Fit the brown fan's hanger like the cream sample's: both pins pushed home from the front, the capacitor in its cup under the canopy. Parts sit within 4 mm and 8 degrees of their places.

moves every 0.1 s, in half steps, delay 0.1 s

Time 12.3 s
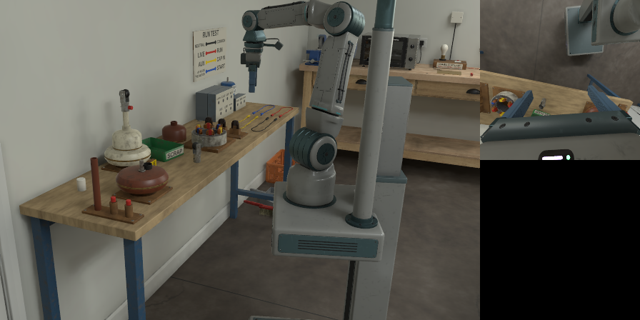C520 R512587679499600500492500400110e576524618

hold
B500500497
B501500490
B502500478
B502500465
R501500502 B503500454
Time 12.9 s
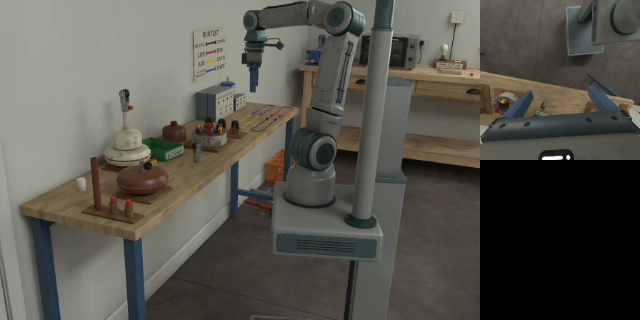C520 R514587680499600500489500401110e576524618

B504500445
B505500437
R500500500 B505500430
B505500424
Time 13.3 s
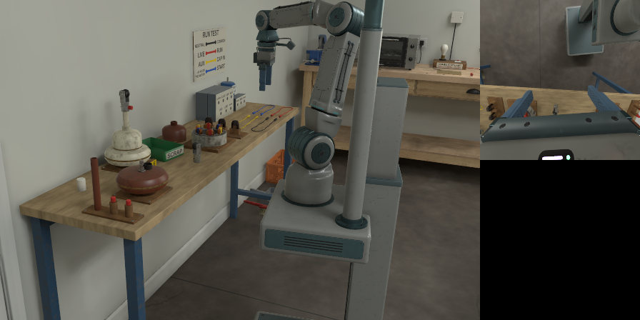C520 R525587688499600500475500403110e578524618

B505500419
B505499416
B506499414
B506499413
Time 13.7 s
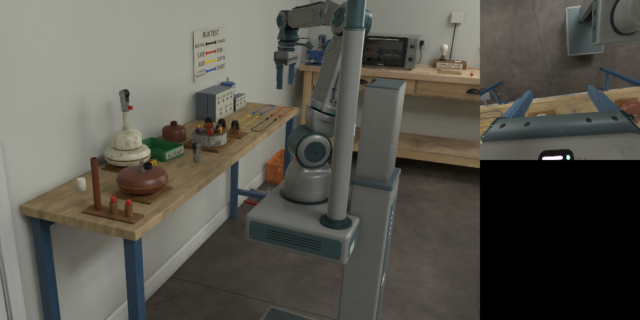C520 R545587696499600500454500411110e581524616

B506499415
B506499418
B506499423
B505500429
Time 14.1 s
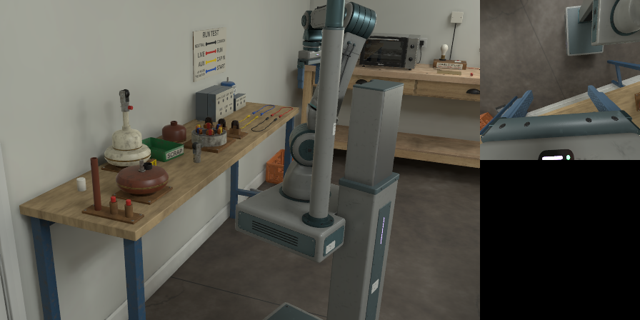C520 R568587700499600500434500424110e584524613

B504500437
B503500446
B503500455
B503500465
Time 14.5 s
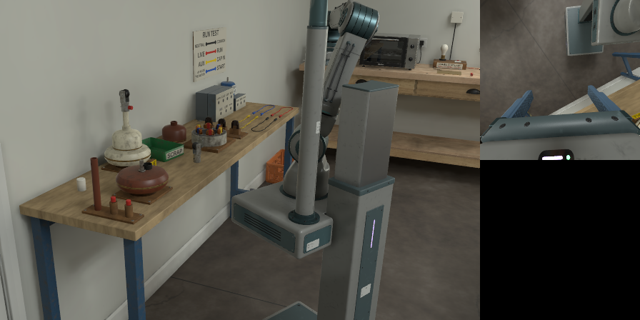C520 R586587699499600500422500438110e585524611

R498500500 B502500476
B501500488
R498500500
hold
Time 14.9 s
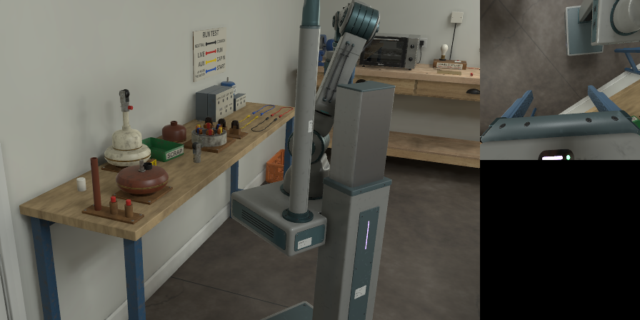C520 R592587698499600500417500444110e585524610

hold
hold
hold
E510500
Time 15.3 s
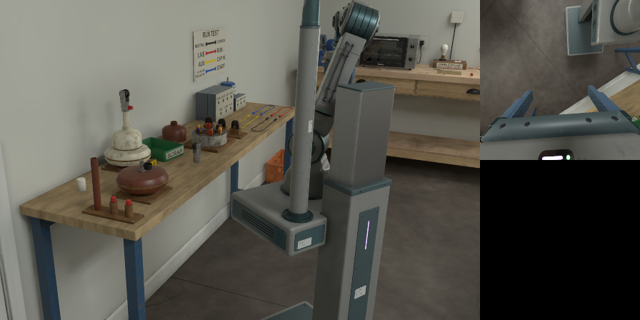C520 R592587698499600500417500444110e585524610

E534500
E569500
E602500
E625500
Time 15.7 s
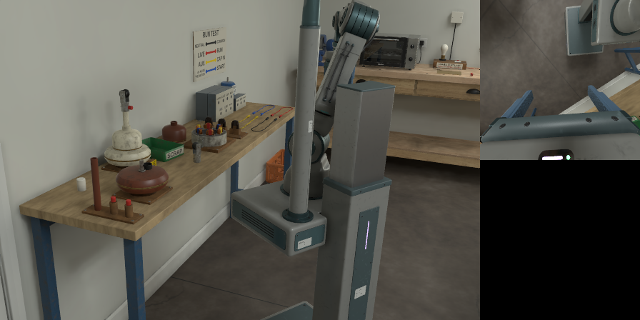C520 R592587698499600500417500444110e585524610

E630500
E618500
E589500
hold
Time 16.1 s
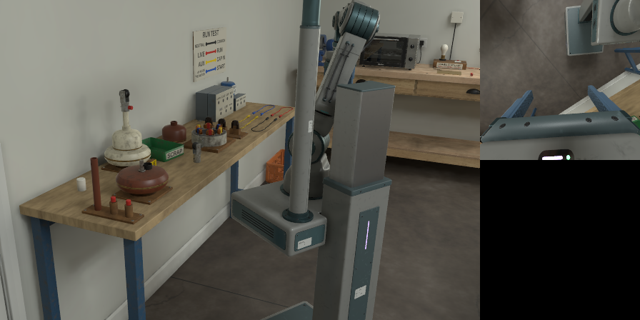C520 R592587698499600500417500444110e585524610

hold
hold
hold
hold
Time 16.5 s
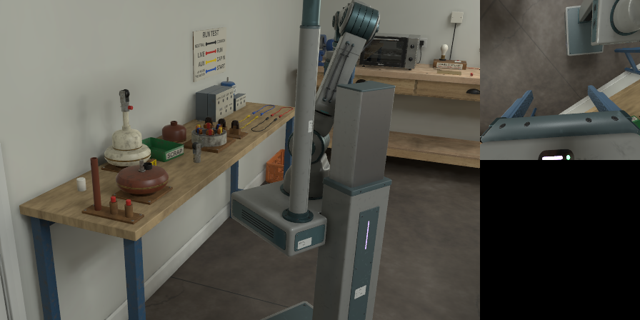C520 R592587698499600500417500444110e585524610

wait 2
R488504497500498500500
R470508493501496502500
R442514486501492502500
R422520479502488503495
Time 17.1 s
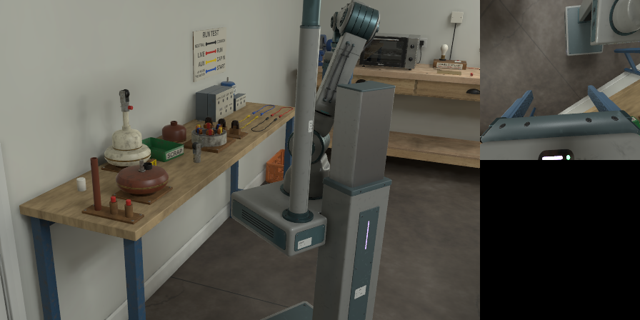C520 R590588698499600501418500443110e585524609

R403524475504486502500
R394526472504486502497e514506479
R391526472502486503500
R389528473504484505500
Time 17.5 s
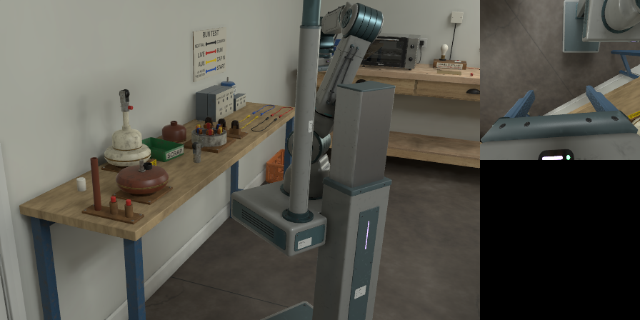C520 R571592693498600503423500436103e586525605

R391528472504484505500
R391526472504484505495
R389526473504484505500
R389528473504484505500e484494519
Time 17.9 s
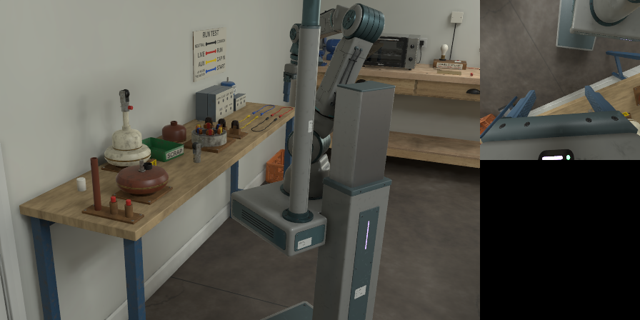C520 R549598687495600505431500428098e586524604

R389528473504484505500e478492524
R391526472502486506496e471490525
R391526472502486506500e459488526
R391526472502484506500e452488526
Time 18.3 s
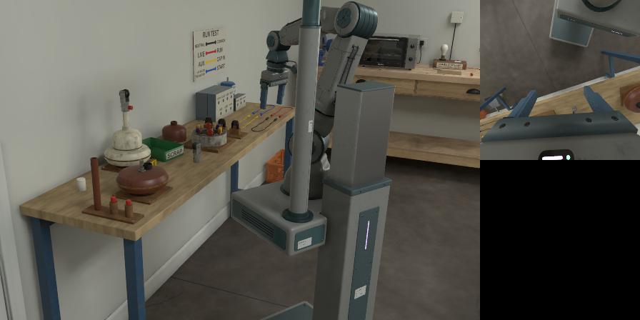C520 R527603681492599507439500421094e581523609

R389526473504484505500e444488525
R389528473504484505495e438490524
R389528473502484506500
R391526472501484504500
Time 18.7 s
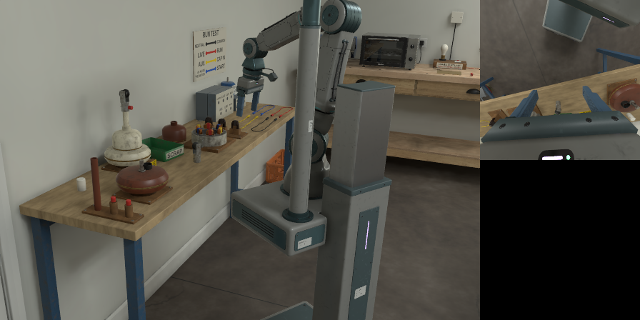C520 R504609675489599507448500415089e570520614

R389524473502484506500
R388526472502486506496
R389526473502486506500
R391528472502484506500
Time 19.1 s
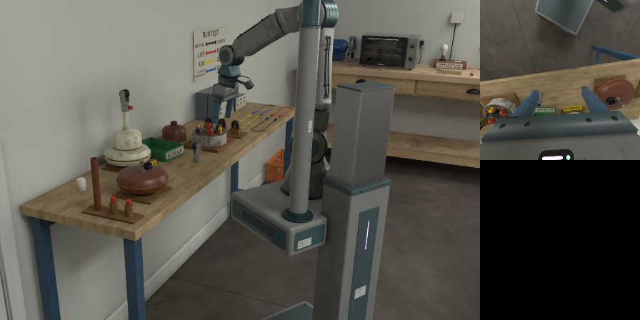C520 R482614669485599507458500409085e554519617

R391526472502484506500
R391526472502484506495
R389526473502484506500
R388528472501484504500
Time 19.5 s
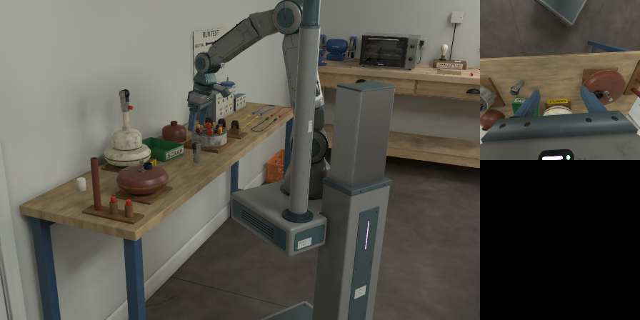C520 R460620663481598506468500405080e536521618

R390526470501486504500
R391526472502486506496e416532496
R391526472502484506500
R391526472502484506497
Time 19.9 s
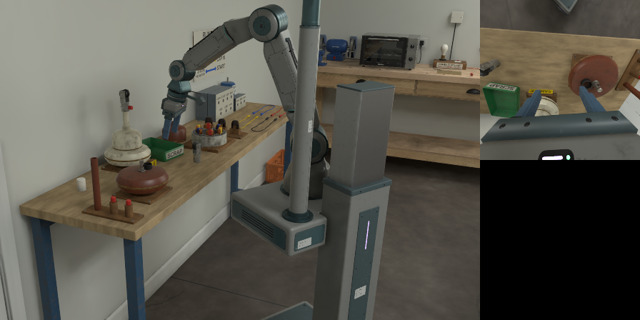C520 R437626657477597505478500402076e518527618

R391526472500484507500
R391526472500486507500
R391528472499486506500
R391528472501484504496
